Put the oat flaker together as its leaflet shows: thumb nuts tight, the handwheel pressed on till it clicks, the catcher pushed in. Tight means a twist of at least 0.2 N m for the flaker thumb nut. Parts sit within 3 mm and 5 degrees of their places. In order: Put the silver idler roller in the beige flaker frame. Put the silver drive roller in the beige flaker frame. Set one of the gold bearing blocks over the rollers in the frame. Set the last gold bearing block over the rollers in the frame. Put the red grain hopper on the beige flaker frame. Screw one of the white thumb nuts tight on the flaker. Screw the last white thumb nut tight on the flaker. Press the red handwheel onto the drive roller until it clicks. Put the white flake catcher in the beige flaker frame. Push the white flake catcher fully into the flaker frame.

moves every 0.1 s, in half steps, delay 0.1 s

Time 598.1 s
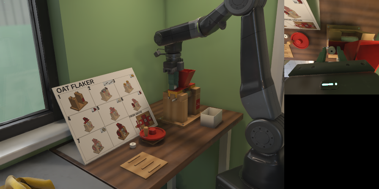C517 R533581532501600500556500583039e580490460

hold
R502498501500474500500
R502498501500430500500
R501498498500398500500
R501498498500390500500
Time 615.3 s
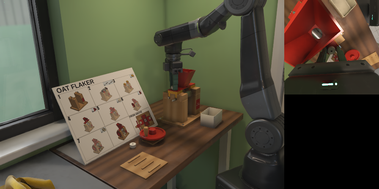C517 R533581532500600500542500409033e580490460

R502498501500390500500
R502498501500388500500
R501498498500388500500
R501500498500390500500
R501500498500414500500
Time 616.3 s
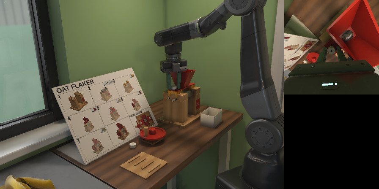C517 R533581532501600500598499520033e581490460

hold
R501500498
hold
hold
hold
R501500498500526500500
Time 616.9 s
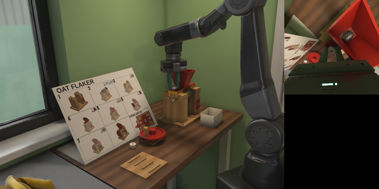C517 R533581533500600500598500520024e581490460

R501500498501570498500
R501500498501600498500
R501500498500610500500
R501500498500612500500
R501500498500612500500
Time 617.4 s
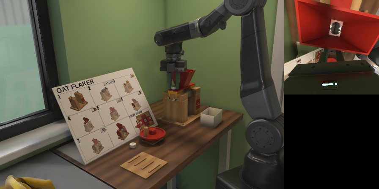C517 R533581533500600500578500438024e581490460

R501500498500612500500
R501500498500612500500
R501500498500612500500
R501500498500610500500
R501500498500610500500
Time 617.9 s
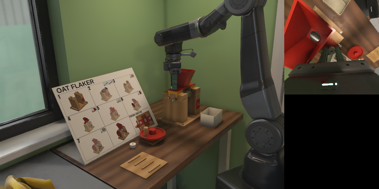C517 R533581532500600500494500400024e581490460

R501500498500612500500
R501500498501612498500
R501500498501612498500
R501500498500612500500
R501500498500610500500
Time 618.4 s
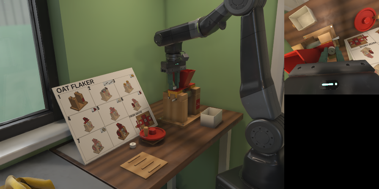C517 R533581532500600500410500456024e580490460

R501500498500610500500
R501500498500612500500
R503500499501612498500
R503500499501612498500
R503500499501612498500
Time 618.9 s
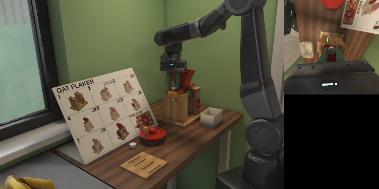C517 R533581532500600500417500556024e580490460

R503500499500610500500
R503500499500610500500
R503500499501612498500
R503500499501612498500
R503500499500612500500
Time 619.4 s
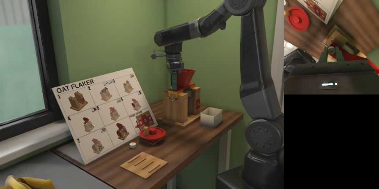C517 R533581532500600500508500600024e580490460

R503500499500586500500
R503500499500540500500
R503500499500510500500
hold
hold
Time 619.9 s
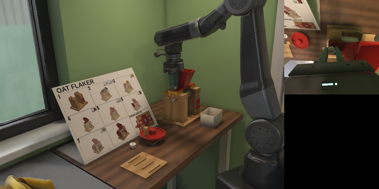C517 R533581533500600500555500583024e580490460

R503500499500500500515
R503500499500500500509
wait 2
R501500498500476500500
R501500498500434500500
R501498498500406500500
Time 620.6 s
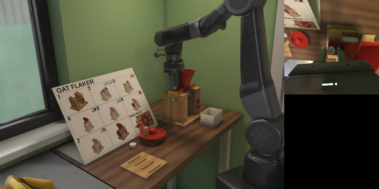C517 R533582532500600499549500587033e580490460

R501498498500398500500
R500498500500396500500
R500500500500396500500
R503500499500398500500
R503498499499398502500
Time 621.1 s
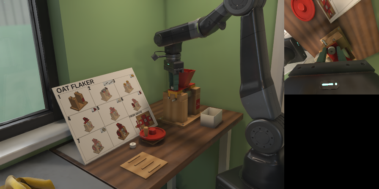C517 R533582532501600500459500591033e580490461

R501498498499396502500
R501498498500396500500
R501500498500396500500
R502500501500398500500
R502500501500398500500
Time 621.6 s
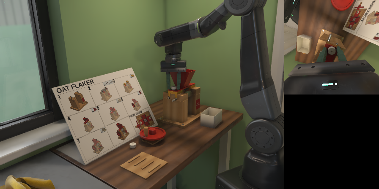C517 R533582532500600500400500506033e580490460

R501498498500396500500
R501498498500396500500
R501498498500398500500
R503500499500398500500
R503500499500396500500
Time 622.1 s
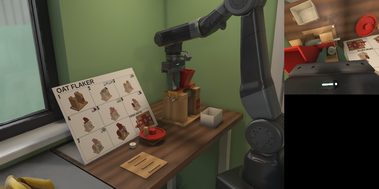C517 R533582532500600500431500427033e580490460

R500498500500396500500
R500498500500398500500
R501500498500398500500
R503500499500396500500
R503498499500396500500
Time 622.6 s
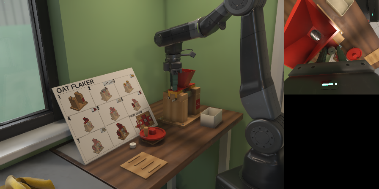C517 R533582532500600500522500403033e580490460

R501498498500396500500
R501498498500420500500
R501498498500462500500
hold
hold
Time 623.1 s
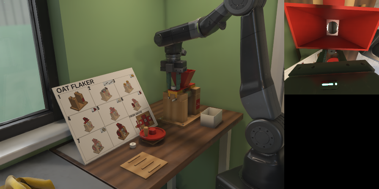C517 R533582532501600500583499445033e580490460

R502500501500502500467
hold
R501500498500500500500
hold
hold
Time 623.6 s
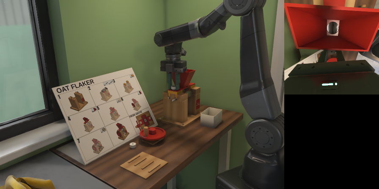C517 R533582533501600500583499445025e580490461

hold
R501498498500508500500
R501498498500544500500
R501498498500582500500
R501498498500600500500
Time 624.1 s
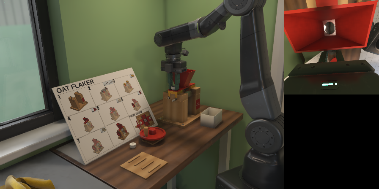C517 R533582533501600500569499427024e580490461

R501498498502604501500
R501498498502604501500
R501498498500604500500
R501498498500604500500
R501498498500604500500
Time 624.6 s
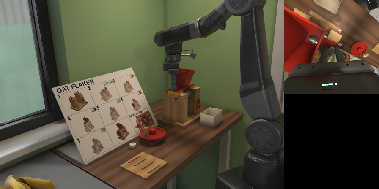C517 R533582532500600500477500403024e580490460

R501498498500604500500
R501498498500604500500
R501498498501604498500
R501498498501604498500
R501498498500604500500
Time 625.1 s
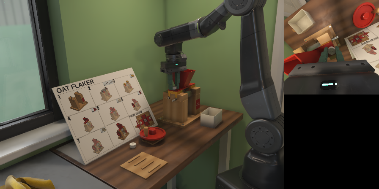C517 R533582532500600500406500465024e580490460

R501498498500604500500
R503498499500602500500
R503498499501604498500
R503498499501604498500
R503498499502604501500
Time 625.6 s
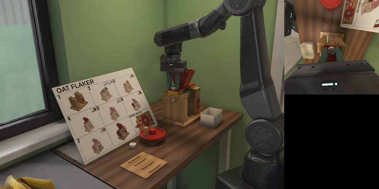C517 R533582532501600499419501559024e580490461

R503498499502604501500
R503498499500598500500
R503498499500562500500
R501498498500524500500
R501498498
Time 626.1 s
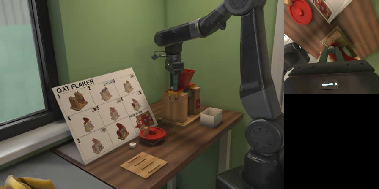C517 R533582533500600500481500598023e580490460

hold
R501498498500506500500
R501498498500530500500
R501498498500552500500
R503498499500540500500
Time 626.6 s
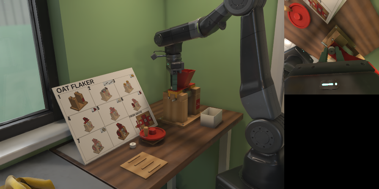C517 R533582532500600500495500600025e580490460

R503498499500516500500
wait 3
R501498498500502500514
R501498498500502500508
hold
R501498498500500500500
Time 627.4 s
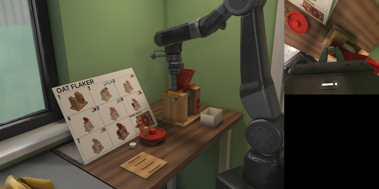C517 R533582532500600500508500600024e580490460

hold
hold
R503492499
R503476499
R503466499
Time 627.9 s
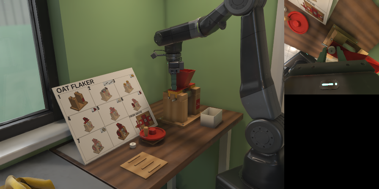C517 R533579532500600500508500600032e581490460

R500466500
R500474500
hold
hold
hold
